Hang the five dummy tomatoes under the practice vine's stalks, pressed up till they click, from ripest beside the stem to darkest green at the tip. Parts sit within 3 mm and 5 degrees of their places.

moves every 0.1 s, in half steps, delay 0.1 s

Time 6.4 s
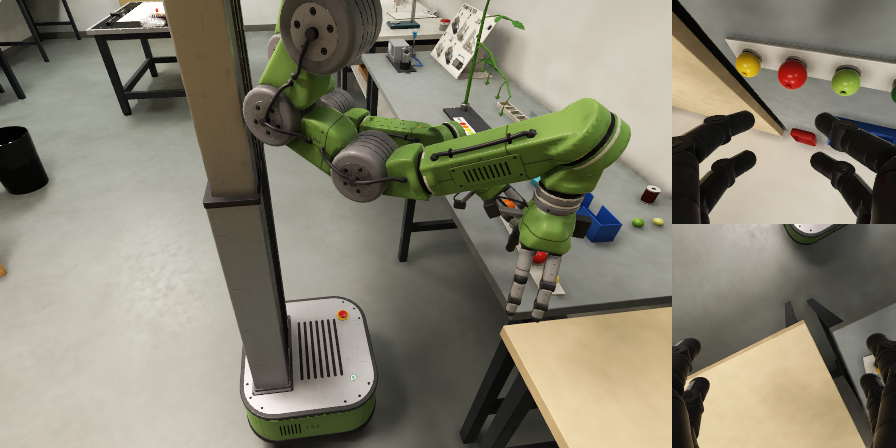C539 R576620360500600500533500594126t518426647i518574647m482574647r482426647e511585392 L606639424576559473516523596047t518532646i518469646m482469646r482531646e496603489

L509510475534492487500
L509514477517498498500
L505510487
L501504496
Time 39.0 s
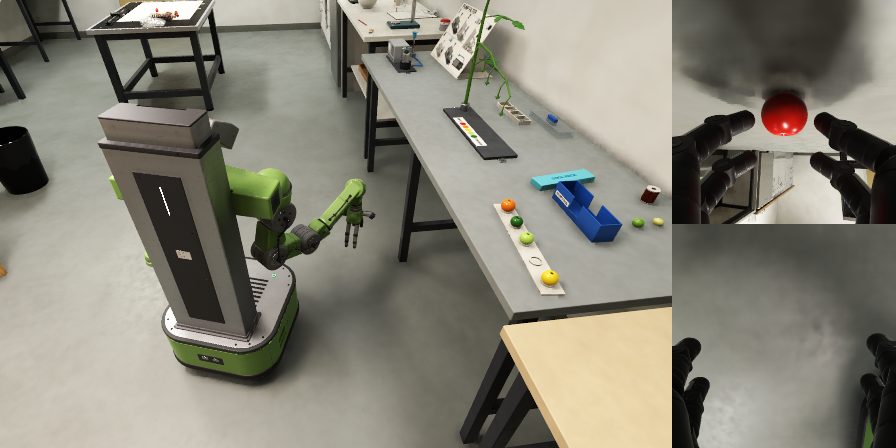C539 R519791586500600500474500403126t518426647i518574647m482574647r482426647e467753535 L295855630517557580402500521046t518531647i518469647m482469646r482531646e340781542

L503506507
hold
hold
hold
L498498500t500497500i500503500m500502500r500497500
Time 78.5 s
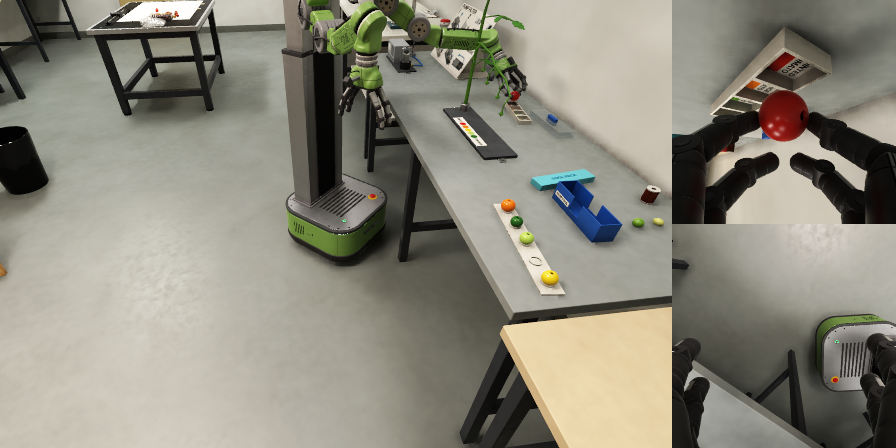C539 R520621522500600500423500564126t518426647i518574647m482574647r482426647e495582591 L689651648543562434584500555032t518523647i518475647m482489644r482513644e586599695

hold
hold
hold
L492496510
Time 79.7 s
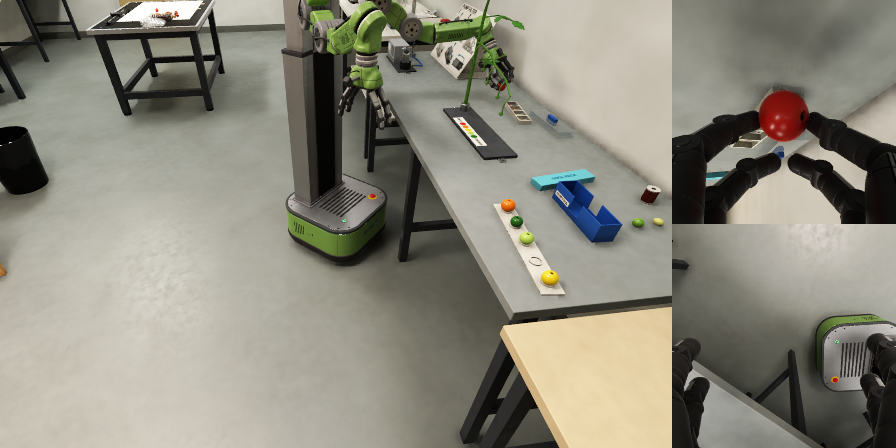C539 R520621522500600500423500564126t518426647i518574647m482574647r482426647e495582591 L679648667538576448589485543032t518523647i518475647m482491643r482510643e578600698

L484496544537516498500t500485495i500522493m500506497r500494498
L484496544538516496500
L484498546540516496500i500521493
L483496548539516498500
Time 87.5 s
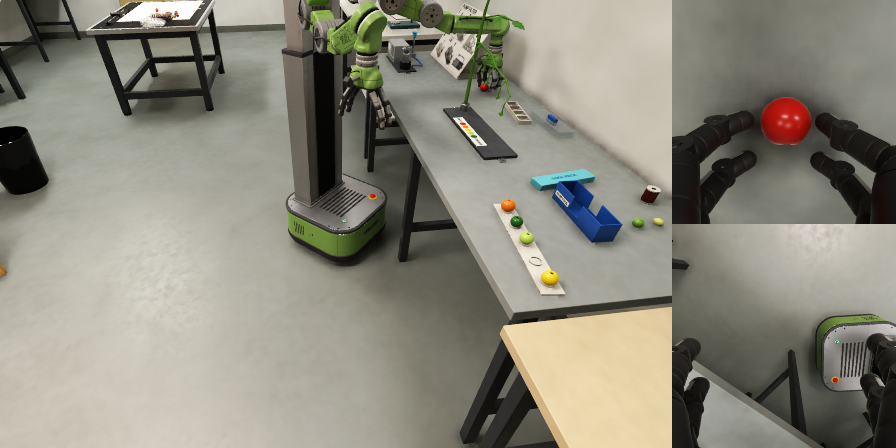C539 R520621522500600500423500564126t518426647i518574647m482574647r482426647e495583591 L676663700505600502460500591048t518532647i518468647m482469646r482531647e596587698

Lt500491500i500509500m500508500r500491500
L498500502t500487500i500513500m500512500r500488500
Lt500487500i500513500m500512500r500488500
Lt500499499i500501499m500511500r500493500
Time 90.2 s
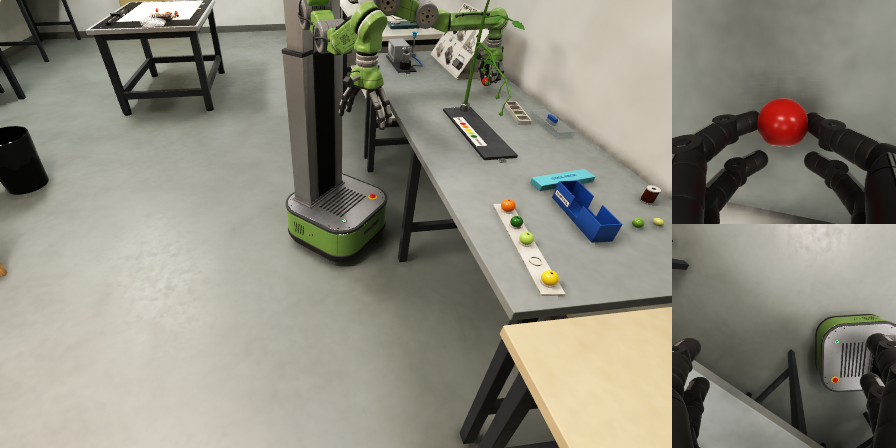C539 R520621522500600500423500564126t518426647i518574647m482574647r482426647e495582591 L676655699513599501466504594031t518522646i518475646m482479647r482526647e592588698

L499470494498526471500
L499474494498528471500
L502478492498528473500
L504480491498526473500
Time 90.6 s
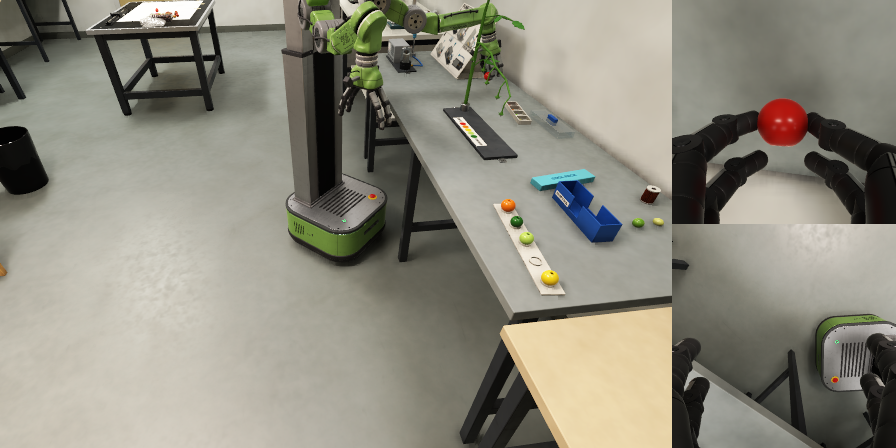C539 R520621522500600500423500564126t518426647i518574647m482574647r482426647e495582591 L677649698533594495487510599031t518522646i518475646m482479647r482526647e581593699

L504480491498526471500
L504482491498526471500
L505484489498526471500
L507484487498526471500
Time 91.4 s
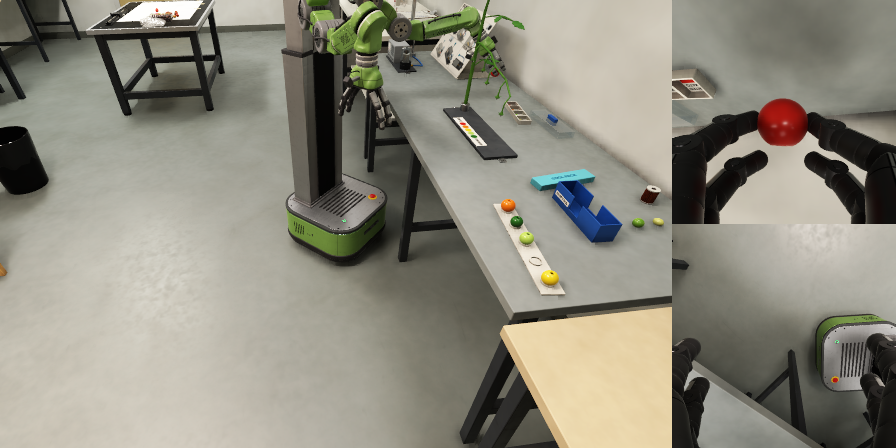C539 R520621522500600500423500564126t518426647i518574647m482574647r482426647e495583591 L681642692562574475529508595031t518522646i518475646m482479647r482526647e566601700

L514486481498528471500
L513488480498526473500
L512488482497520477500
L509490486497514485500
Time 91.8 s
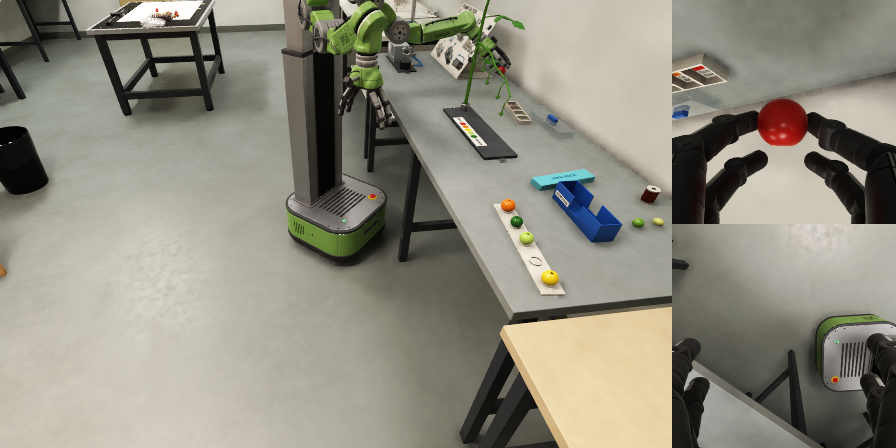C539 R520621522500600500423500564126t518426647i518574647m482574647r482426647e495583591 L684639687569561461547502588031t518522646i518475646m482479647r482526647e565603700

L504492493500506492500
hold
L498500500
hold
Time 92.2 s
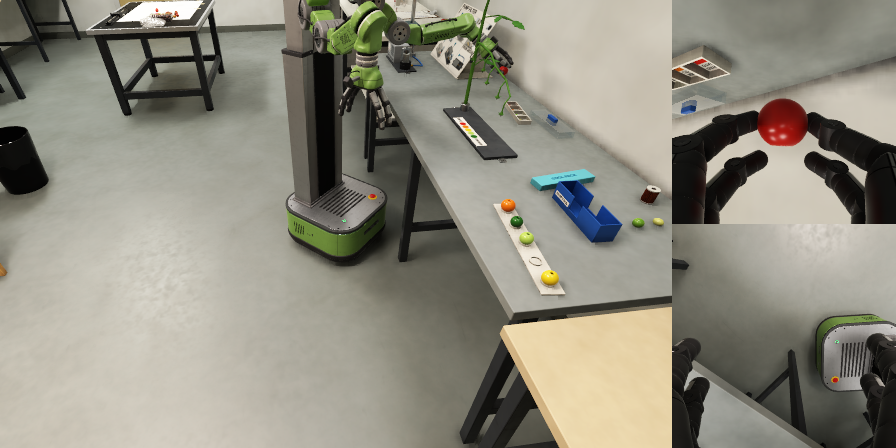C539 R520621522500600500423500564126t518426647i518574647m482574647r482426647e495583591 L685638686571557458551500586031t518522646i518475646m482479647r482526647e565604700

hold
B495495500
L498498502 B487487500
B477477500
B469469500
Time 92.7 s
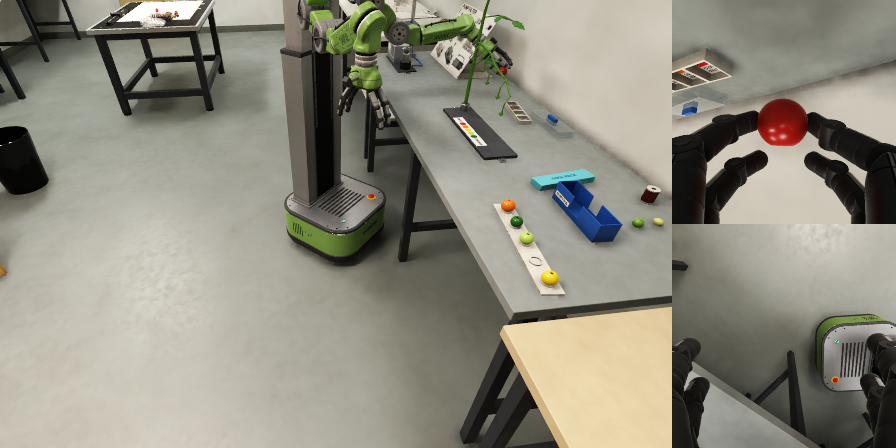C539 R519621522499600500423499564126t518426647i518574647m482574647r482426647e492583591 L684639685570558458551500586031t518522646i518475646m482479647r482526647e562604700

B462462500
B457457500
B454453500
B454452500
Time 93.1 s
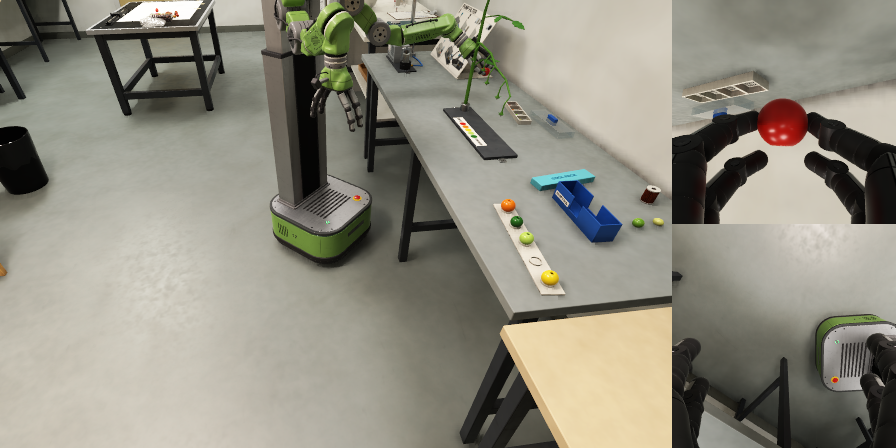C539 R496621519500600500423500564126t518426647i518574647m482574647r482426647e471583588 L661638682571557458551500586031t518522646i518475646m482479647r482526647e540604697

B456455500
B459459500
B464464500
B471470500
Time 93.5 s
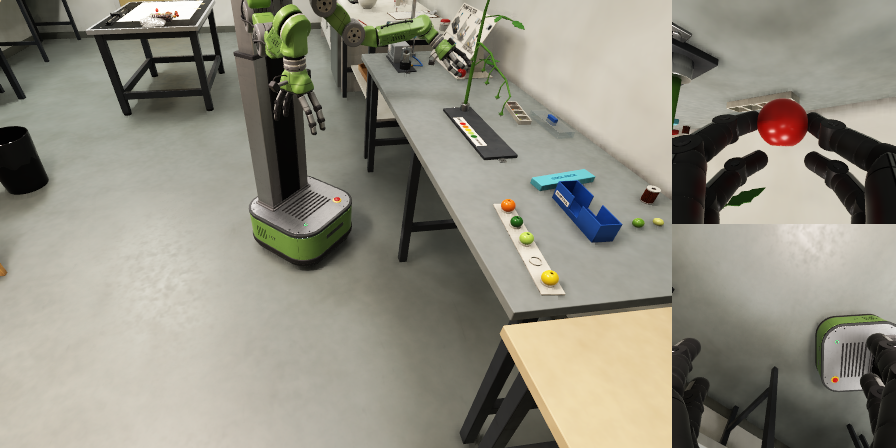C539 R469621515500600500423500564126t518426647i518574647m482574647r482426647e445583584 L635638678571557458551500586031t518522646i518475646m482479647r482526647e515604694

B480480500
B489489500
B498496501
B503496502
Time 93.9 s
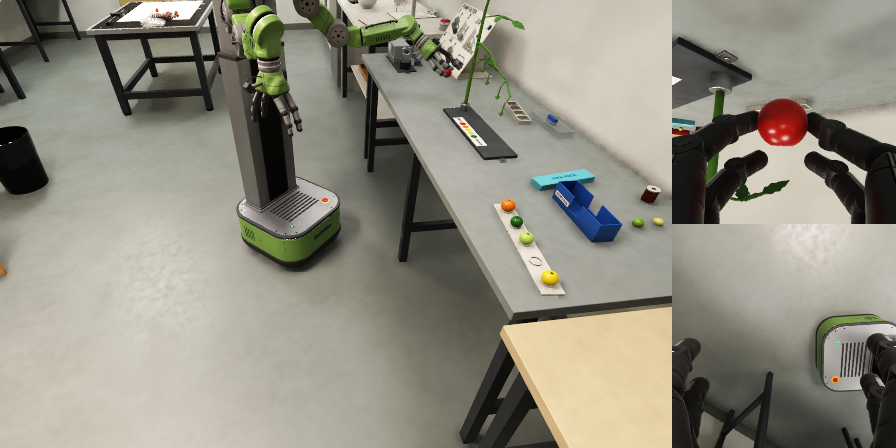C539 R456621514500600500423500564126t518426647i518574647m482574647r482426647e432583582 L621637677571557458551499586031t518522646i518475646m482479647r482526647e502604692

B505491505
L498498498500502500500 B506485508
B509480510
B511475512
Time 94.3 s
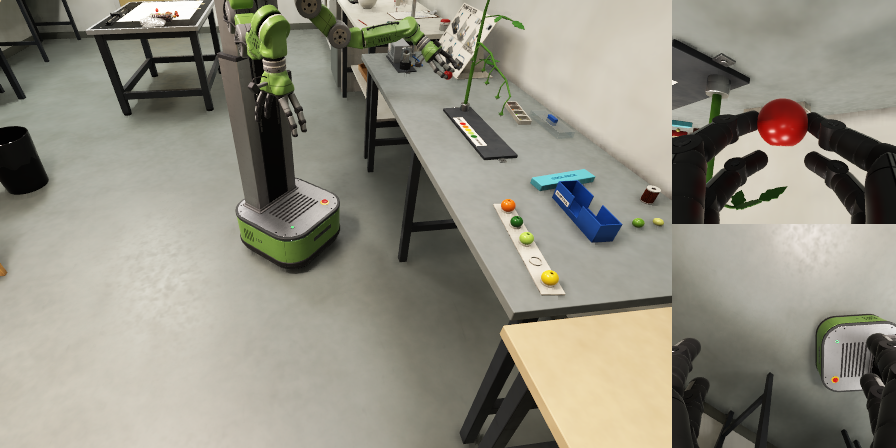C539 R459621511499600500422500563126t518426647i518574647m482574647r482426647e432583579 L622639676571557459550500587031t518522646i518475646m482479647r482526647e501604689

B513471515
B515467518
B518463520
B520458522
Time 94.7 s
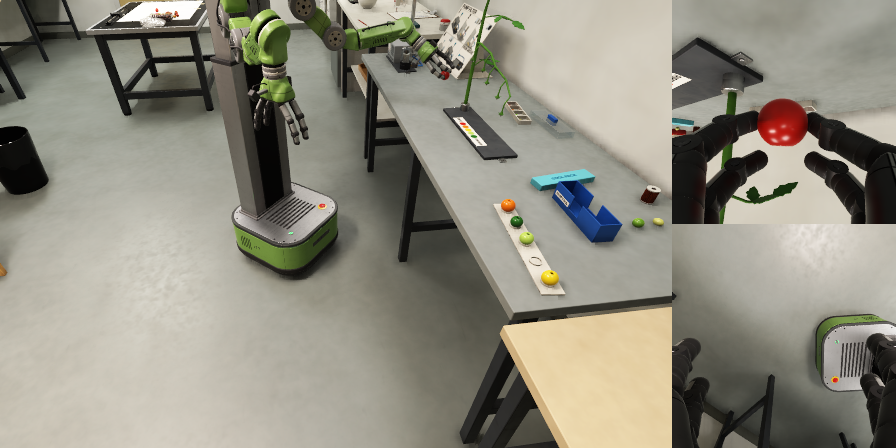C539 R461621499500600500420500560126t518426647i518574647m482574647r482426647e433583566 L617638671573557462547500588031t518522646i518475646m482479647r482526647e497604679

B522454523
B523450525
B525447527
B527444530
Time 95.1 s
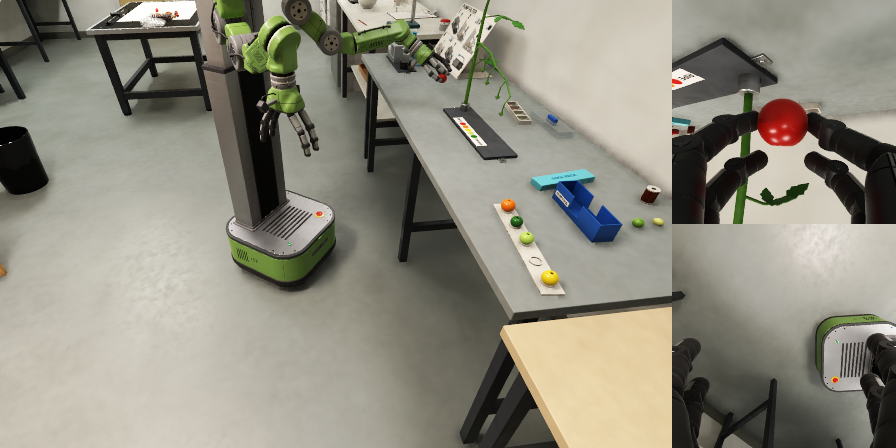C539 R469621481500600500416500554126t518426647i518574647m482574647r482426647e435583546 L613638663575557467541500591031t518522646i518475646m482479647r482526647e491604663

B528442531
B529439532
B531437533
B532434534
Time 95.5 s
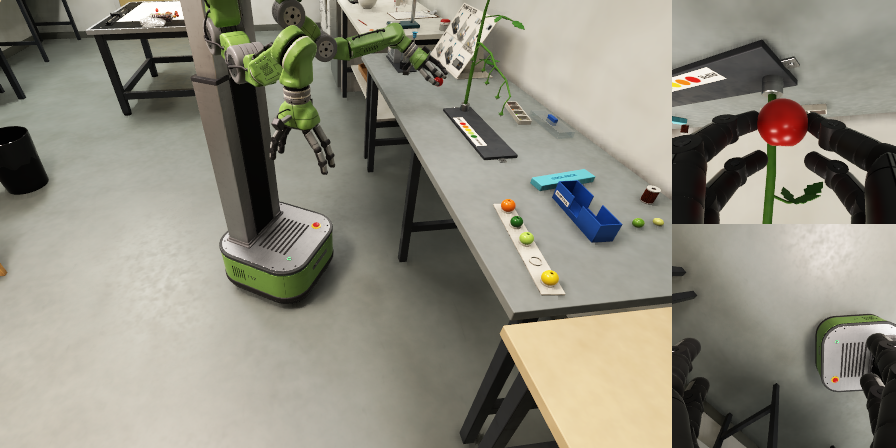C539 R479621458500600500412500547126t518426647i518574647m482574647r482426647e441583520 L607638652578557473532500595031t518522646i518475646m482479647r482526647e486604641

B533433535
B533432536
B534431537
B534430537
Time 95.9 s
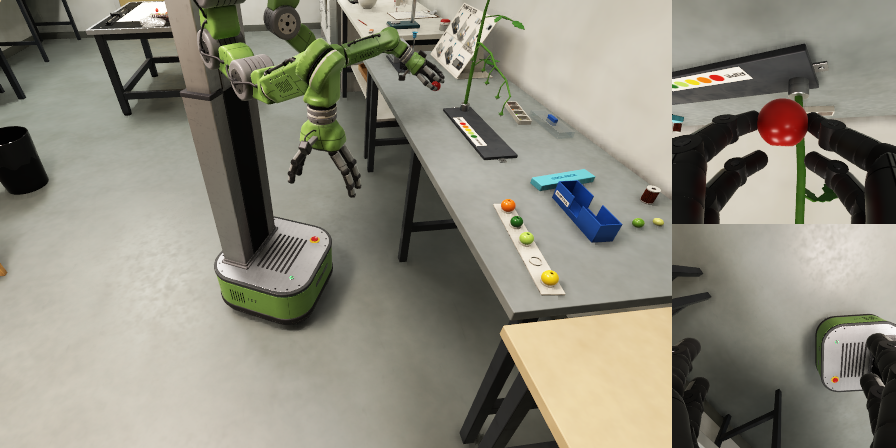C539 R494621433500600500407500537126t518426647i518574647m482574647r482426647e450583491 L601638639580557481523500597031t518522646i518475646m482479647r482526647e482604616

B534430536
B533430536
B533431536
B533431536
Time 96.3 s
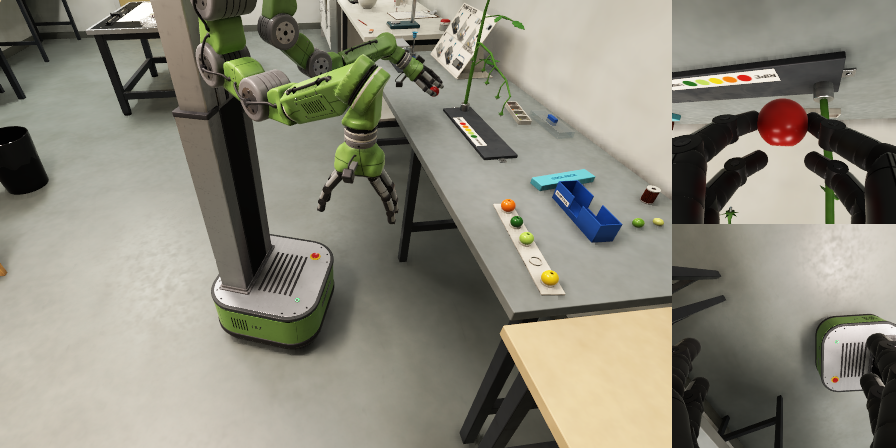C539 R512621408500600500404500527126t518426647i518574647m482574647r482426647e462583461 L597638624581557490512500599031t518522646i518475646m482479647r482526647e481604589

B533433535
B532434535
B531436534
B530438532
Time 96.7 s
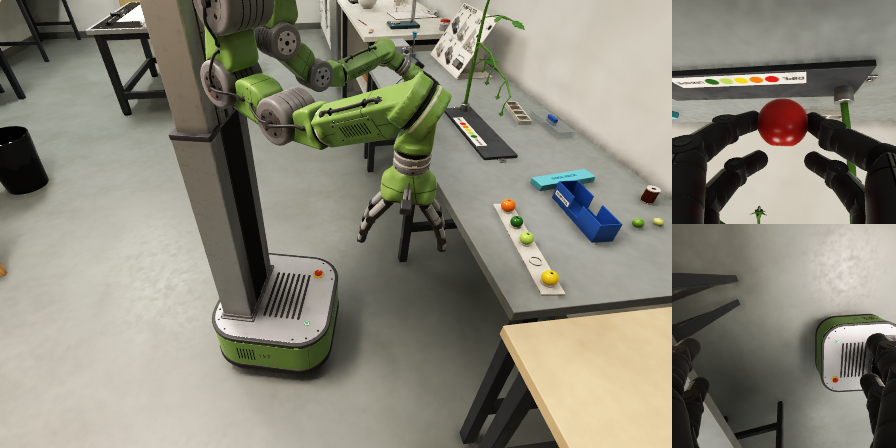C539 R532621386500600500401500517126t518426647i518574647m482574647r482426647e477583434 L594638610582557499502500600031t518522646i518475646m482479647r482526647e482604563

B529440531
B527443530
B525446528
B524450526
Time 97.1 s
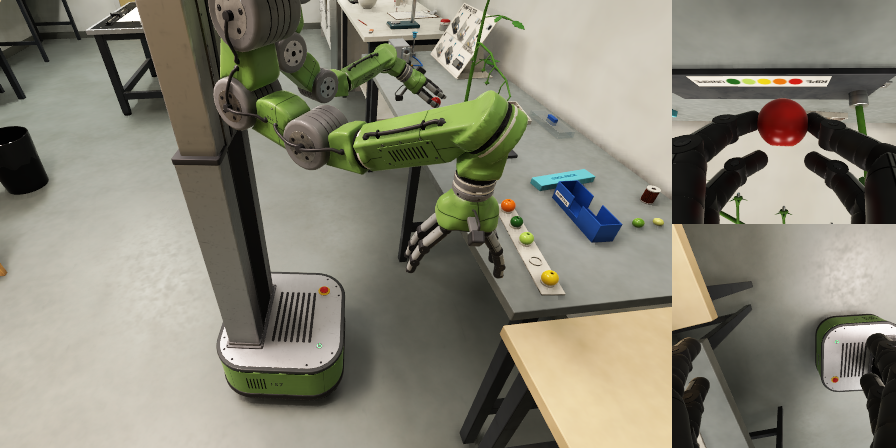C539 R552621369500600500400500508126t518426647i518574647m482574647r482426647e492582411 L593638597582557506493500600031t518522646i518475646m482479647r482526647e486604541

B522454524
B520457523
B518461520
B517465518
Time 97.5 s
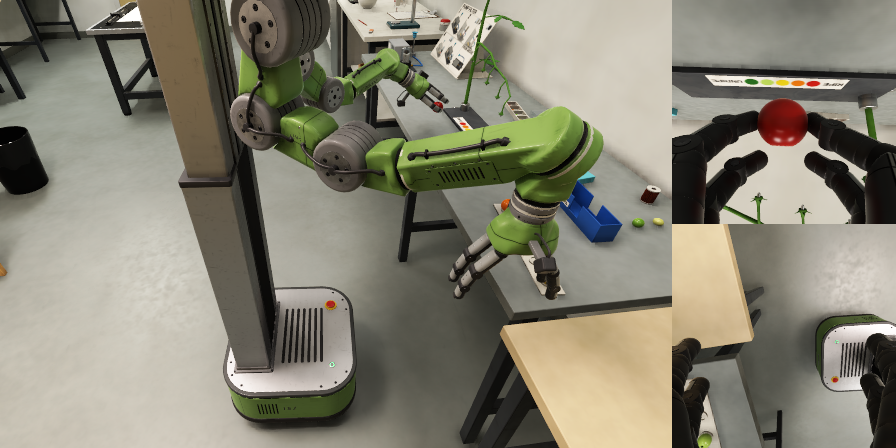C539 R569621356500600500400500501126t518426647i518574647m482574647r482426647e506582394 L593638587581557512485500599031t518522646i518475646m482479647r482526647e490604523

B515469516
B512474514
B509479511
B507484508
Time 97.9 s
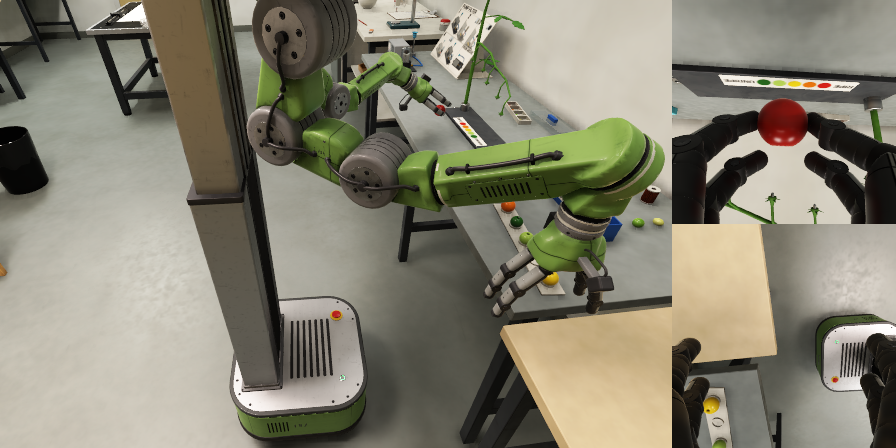C539 R580621349500600500400500496126t518426647i518574647m482574647r482426647e515582383 L593638581580557516481500598031t518522646i518475646m482479647r482526647e494604511

B505489506
B503494503
hold
hold
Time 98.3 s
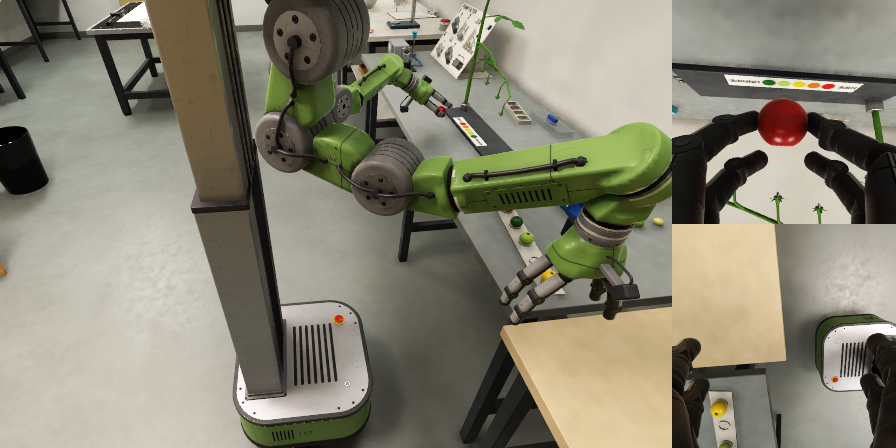C539 R585621346500600500400500494126t518426647i518574647m482574647r482426647e519582379 L593638578580557517479500598031t518522646i518475646m482479647r482526647e495604507

hold
hold
hold
hold
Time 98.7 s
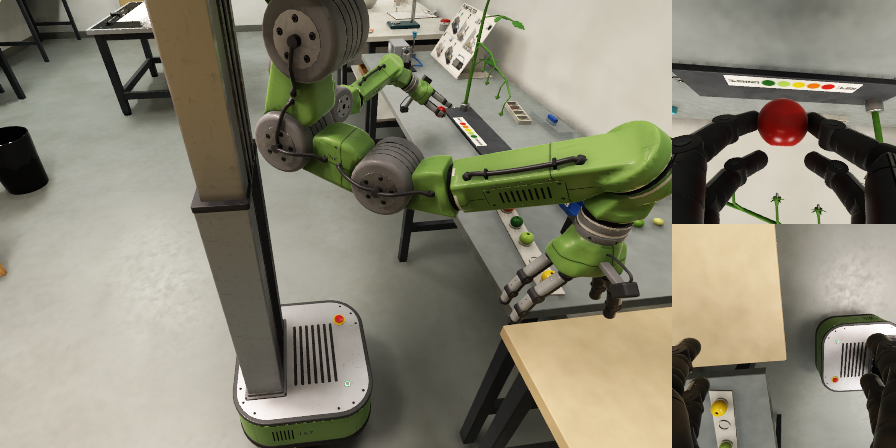C539 R584621347500600500400500494126t518426647i518574647m482574647r482426647e519583379 L593638579580557517479500598031t518522646i518475646m482479647r482526647e495604507

L502496509
L507492522500498500500
L517484545500494500500
L527478565500492500500
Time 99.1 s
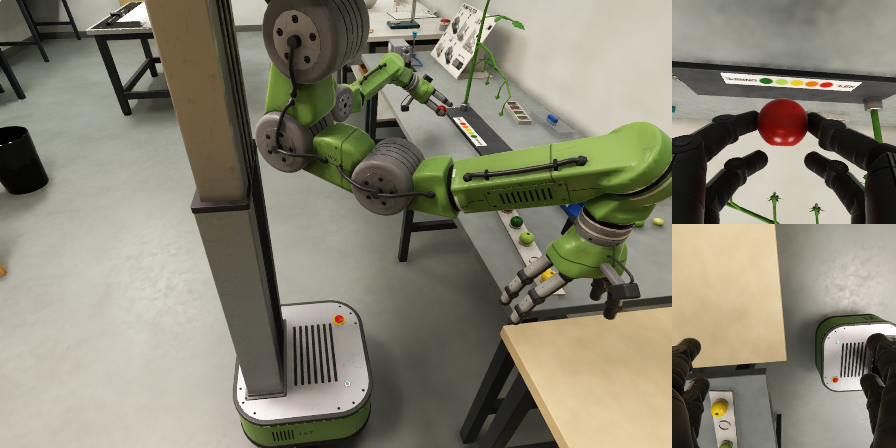C539 R585621346500600500400500494126t518426647i518574647m482574647r482426647e519583379 L594637580580557518479500598031t518522646i518475646m482479647r482526647e496604509

L535472583500492500500
L541470593500490500500
L549468595500488500500
L556468590500488500500
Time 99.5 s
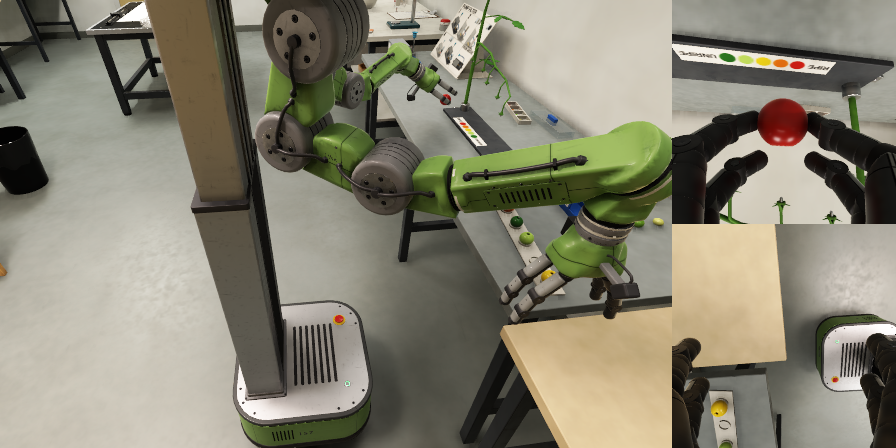C539 R585621346500600500400500494126t518426647i518574647m482574647r482426647e519583379 L601633597579557522473500596031t518522646i518475646m482479647r482526647e505598521

L565470578500488500500
L568474564502488500500
L564480547502490500500
L555484530502492500500
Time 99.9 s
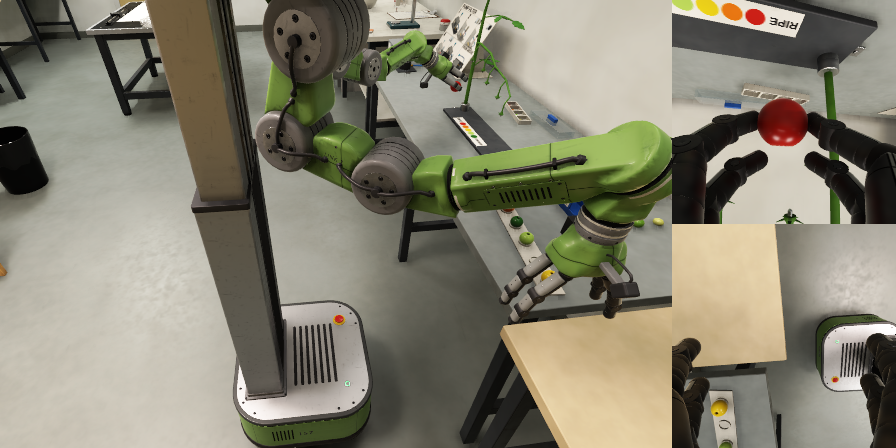C539 R585621347500600500400500494126t518426647i518574647m482574647r482426647e519583379 L615627614577557528466501594031t518522646i518475646m482479647r482526647e518587536

L539488517
L523492507500496500500
L508496502
hold
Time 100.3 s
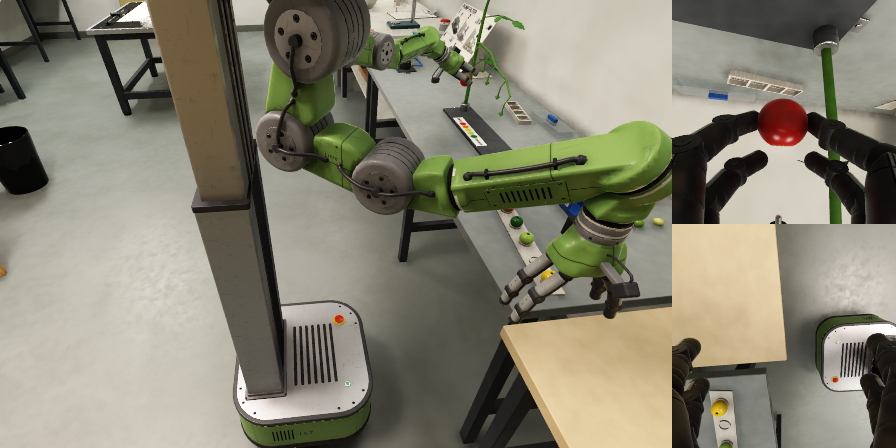C539 R585621347500600500400500494126t518426647i518574647m482574647r482426647e519583379 L624625619576557531462500593031t518522646i518475646m482479647r482526647e526580542

L498496498
hold
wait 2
L502488498
L506474499
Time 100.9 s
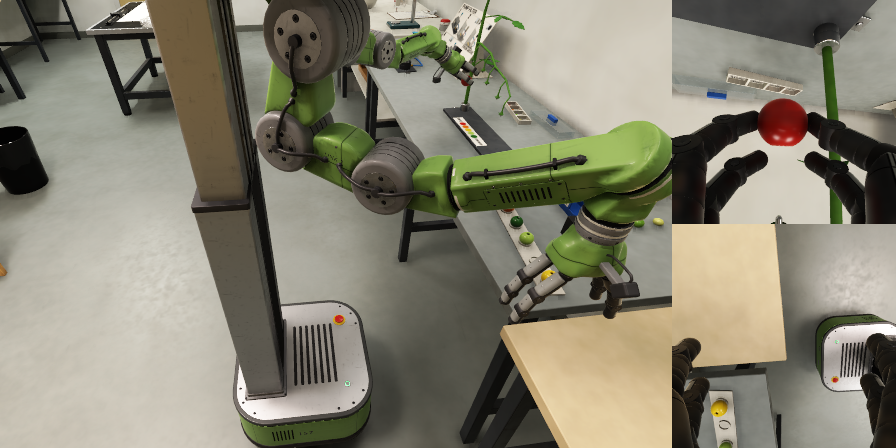C539 R585621347500600500400500494126t518426647i518574647m482574647r482426647e519583379 L624625619576557531462500592031t518522646i518475646m482479647r482526647e526579542

L510458502
L510450502
L506454499
L500468498500500502500
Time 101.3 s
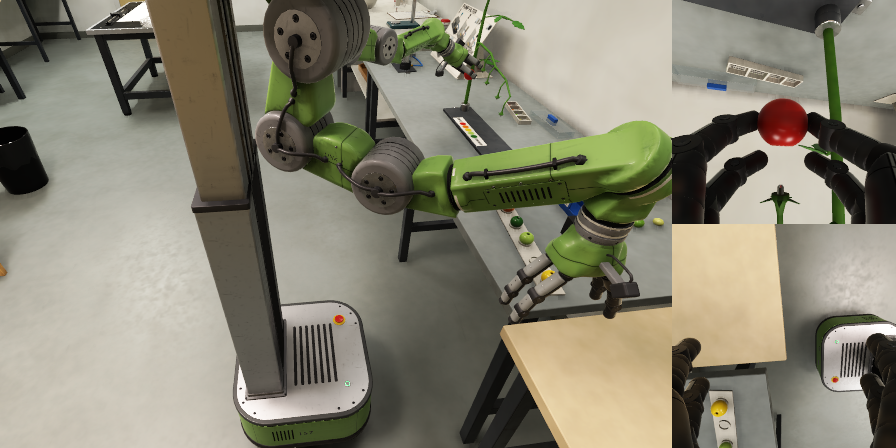C539 R585621347500600500400500494126t518426647i518574647m482574647r482426647e519582379 L626618620576557531462500592031t518522646i518475646m482479647r482526647e528576542

hold
L498492500
hold
hold
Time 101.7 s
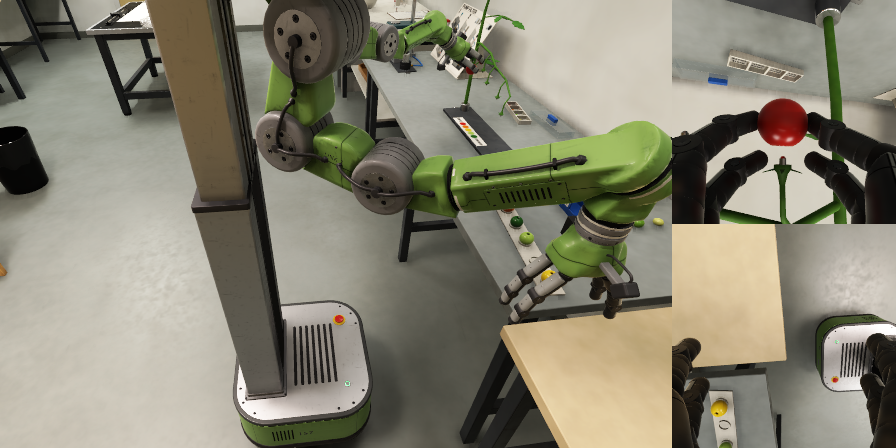C539 R584621347500600500400500494126t518426647i518574647m482574647r482426647e519583379 L627614620575558531462500592031t518522646i518475646m482479647r482526647e528575543

L498496500
L500492500
L500490500
L498490498
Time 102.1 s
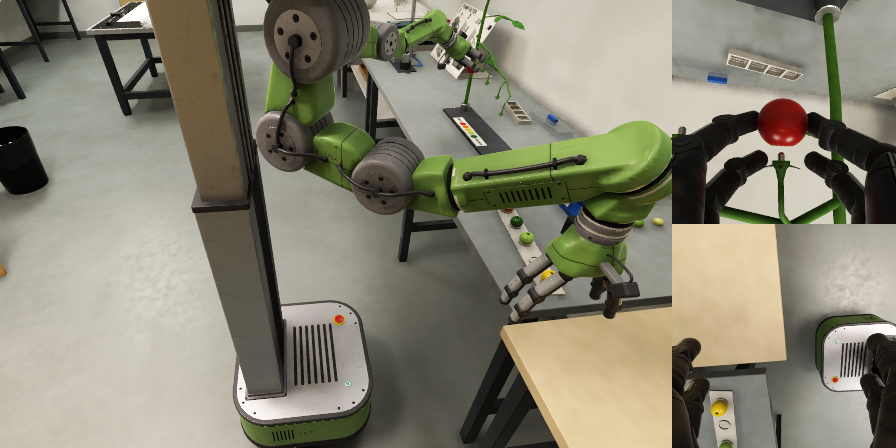C539 R585621347500600500400500494126t518426647i518574647m482574647r482426647e519583379 L627614621575558531462500592031t518522646i518475646m482479647r482526647e528574543

L498490498
L498488498
L498490498
L498490498
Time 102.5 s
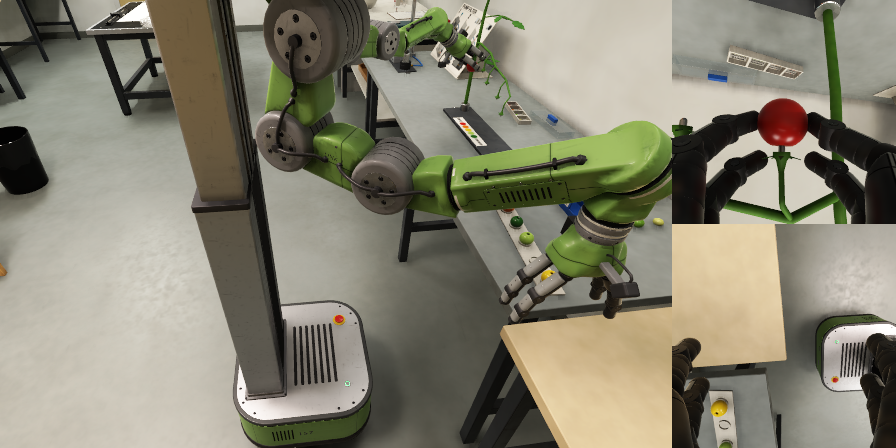C539 R585621347500600500400500494126t518426647i518574647m482574647r482426647e519583379 L627612620575558531462500592031t518522646i518475646m482479647r482526647e528573543

hold
hold
hold
hold
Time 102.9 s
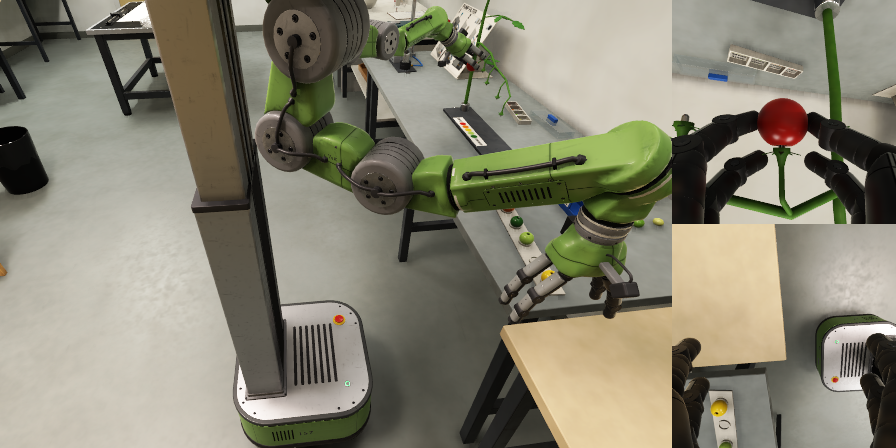C539 R584621347500600500400500494126t518426647i518574647m482574647r482426647e519582379 L627612620575558531462500592031t518522646i518475646m482479647r482526647e528573543

hold
L498490498
L497484497
L498480498
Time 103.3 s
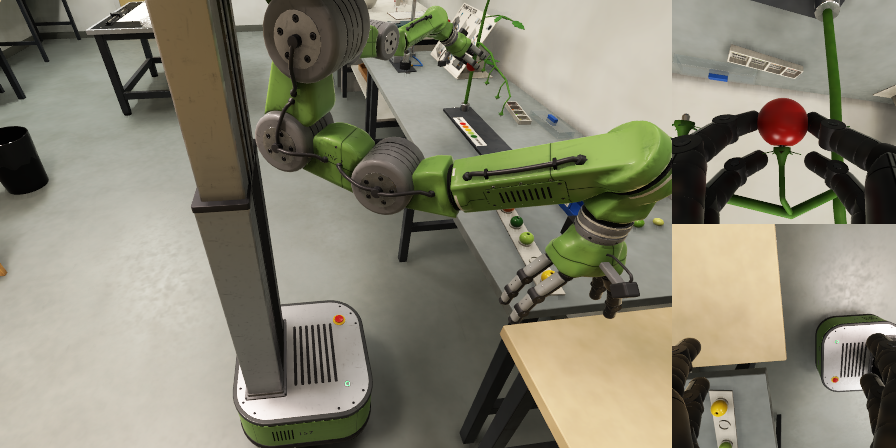C539 R585621347500600500400500494126t518426647i518574647m482574647r482426647e519583379 L627611620575558531462500592031t519522646i518475646m482479647r482526647e528573543

L498478500
L498474498
L498472498
L498470498
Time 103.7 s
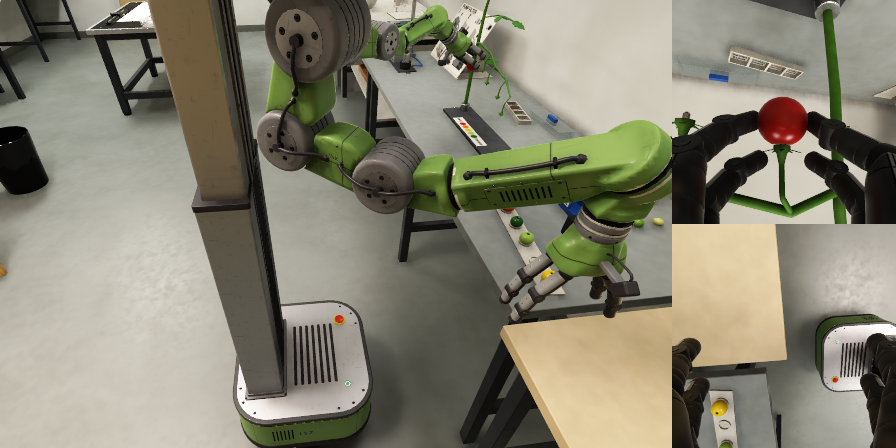C539 R585621347500600500400500494126t518426647i518574647m482574647r482426647e519583379 L627611620575559531462500592031t519522646i518475647m482479647r482526647e528573543

L498470498
L498472498503500497500
hold
hold
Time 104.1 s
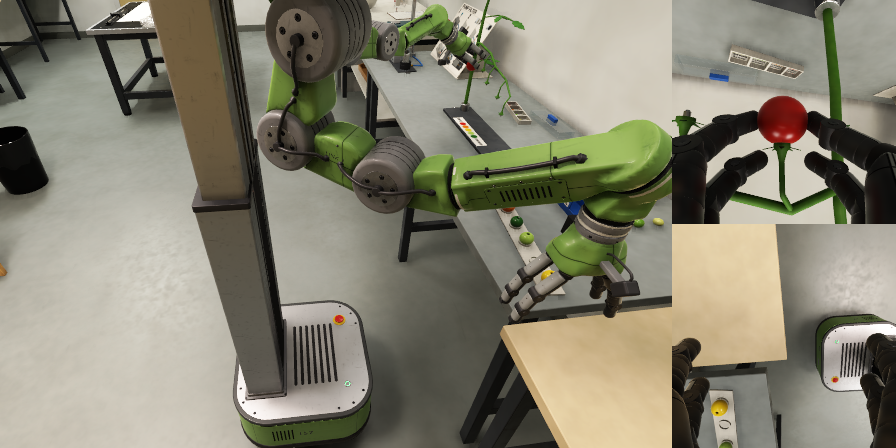C539 R585621347500600500400500494126t518426647i518574647m482574647r482426647e519582379 L627611620575559531462500593031t519522646i518475647m482479647r482526647e528574542

L497500497
L498504498
L498504498
hold
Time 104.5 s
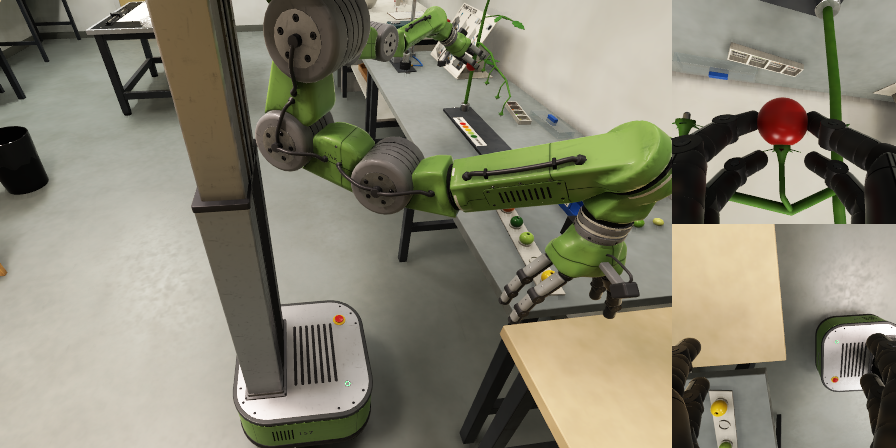C539 R584621346500600500400500494126t518426647i518574647m482574647r482426647e519582379 L627611620576557531462500592031t519522646i518475647m482479647r482526647e528574542

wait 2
L498506498
L498508498
L498510498
hold
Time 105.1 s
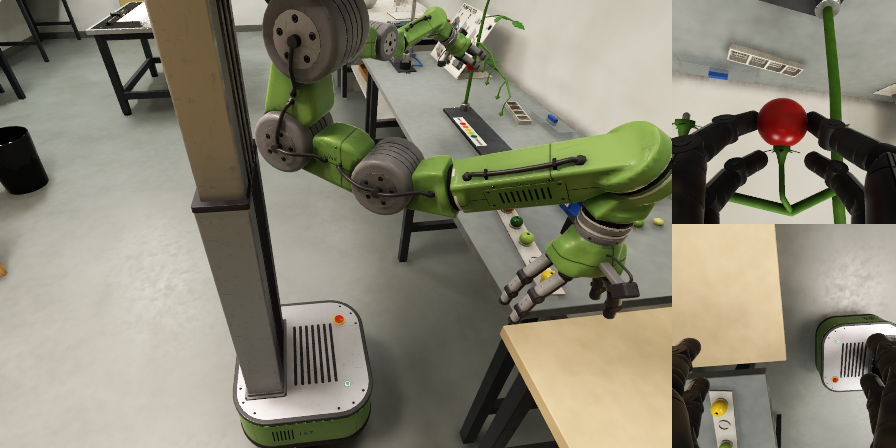C539 R584621346500600500400500494126t518426647i518574647m482574647r482426647e519583379 L627611620576557531462500592031t519522646i518475647m482479647r482526647e528574543

hold
Lt500508500i500502499
Lt500516499i500492500
Lt500517499i500489500
Lt500513499i500487500
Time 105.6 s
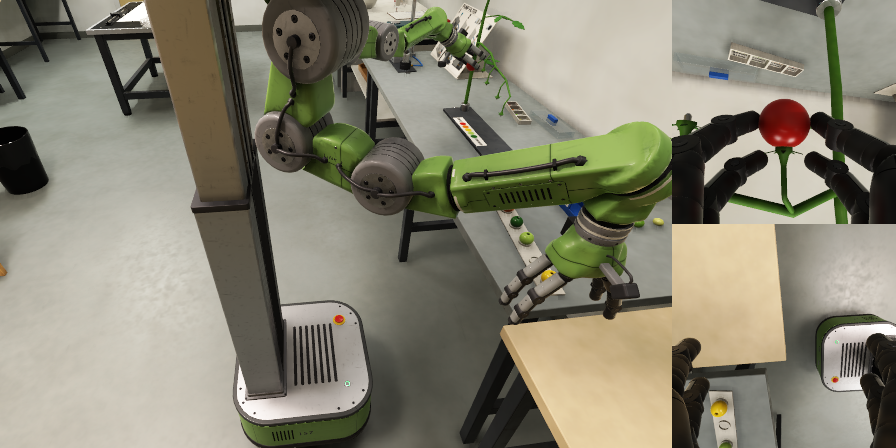C539 R584621346500600500400500494126t518426647i518574647m482574647r482426647e519583379 L627612620576557531462500592043t519531646i518472646m482479647r482526647e528574543

L496502499t500498500i500497500
Lt500492501i500503500
Lt500491501i500506500
Li500505500
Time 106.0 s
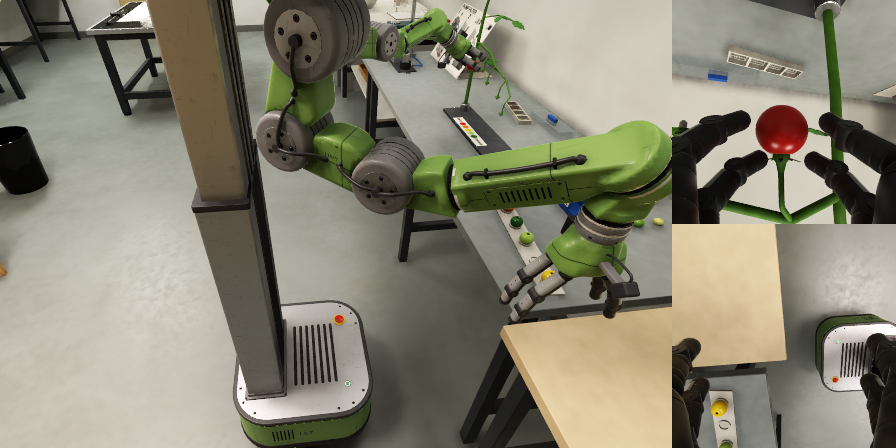C539 R585621347500600500400500494126t518426647i518574647m482574647r482426647e519583379 L627613620576557531462500592050t519533646i518467647m482479647r482526647e528574543

L498498498
hold
hold
hold
hold
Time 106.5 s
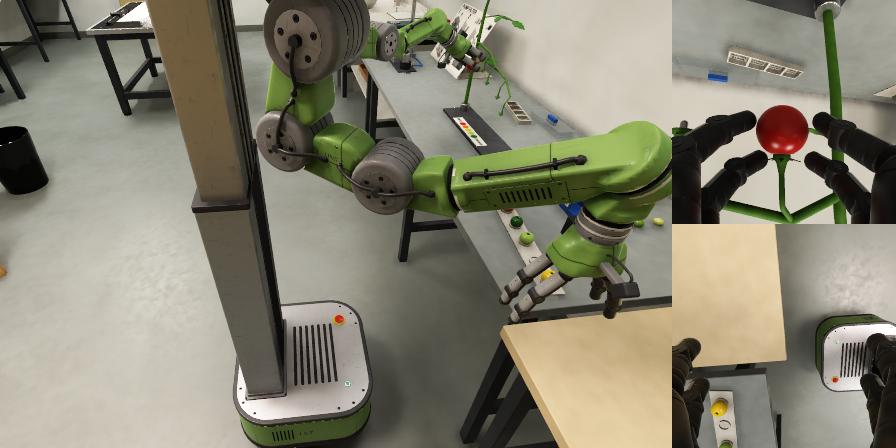C539 R585621347500600500400500494126t518426647i518574647m482574647r482426647e519583379 L627613620576557531462500592043t519530646i518470647m482479647r482526647e528574543

hold
L497496497
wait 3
L487498493t500501500i500499500m500491500r500505500
L474496490
L453498482
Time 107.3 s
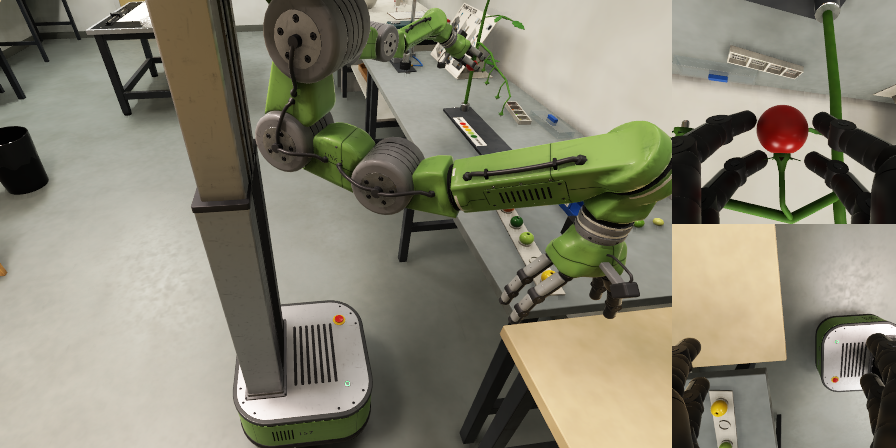C539 R585621347500600500400500494126t518426647i518574647m482574647r482426647e519583379 L626612620576557531462500592043t519530646i518470647m482478647r482526647e527575542

L437498472
L425506451
L425508432
L442516411500502500500
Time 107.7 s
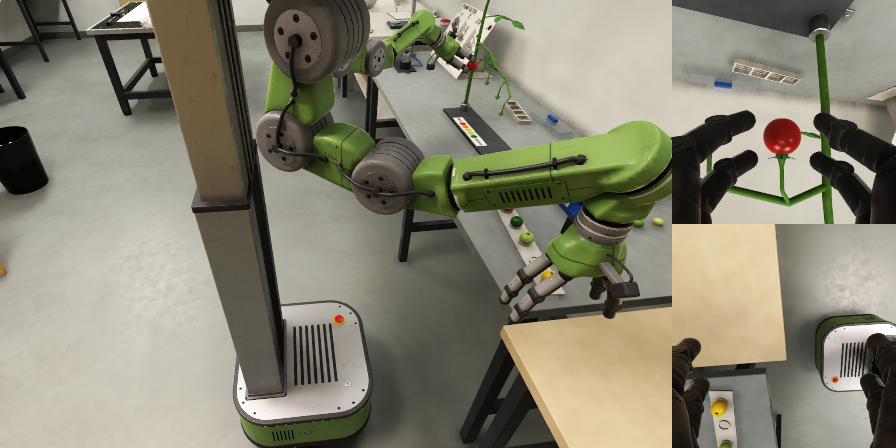C539 R584621347500600500400500494126t518426647i518574647m482574647r482426647e519582379 L614613614575557532462500592045t519530646i518469647m482470647r482531647e518584535

L465520398500504500500
L487524391500508500500
L502526390500508498500
L509526392500510498500
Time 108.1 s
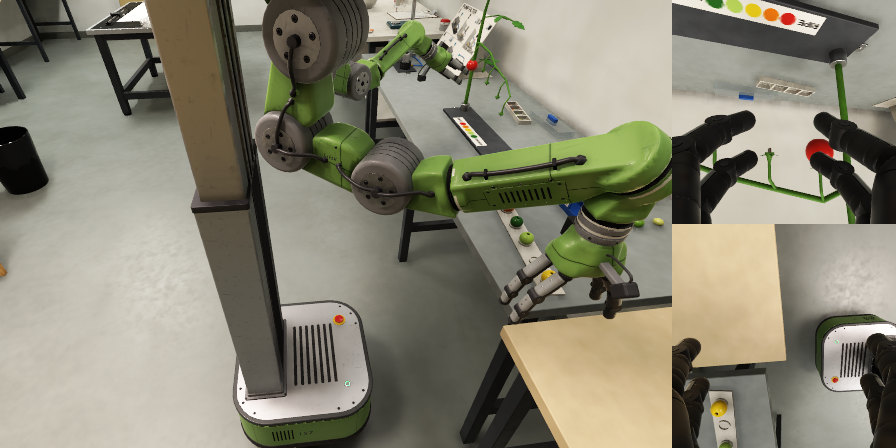C539 R584621346500600500400500494126t518426647i518574647m482574647r482426647e519582379 L606617594576557530464499593045t519531646i518469647m482470647r482531647e507595519

L510528390500510498500
L509526392502510498500
L509526392502512498500
L509524393500512498500
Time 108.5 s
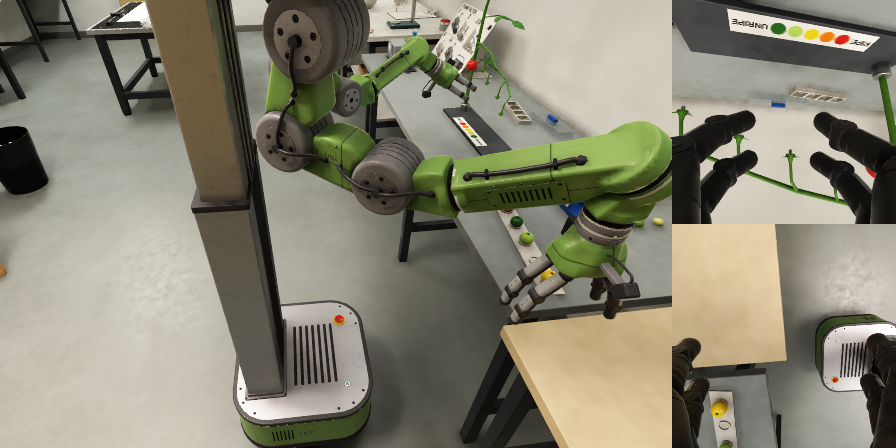C539 R585621346500600500400500494126t518426647i518574647m482574647r482426647e519583379 L608622572578556526469498595045t519531646i518469647m482470647r482531647e501600506

L509526393501512496500
L509528393501512496500
L507526393502512498500
L505524393502514498500
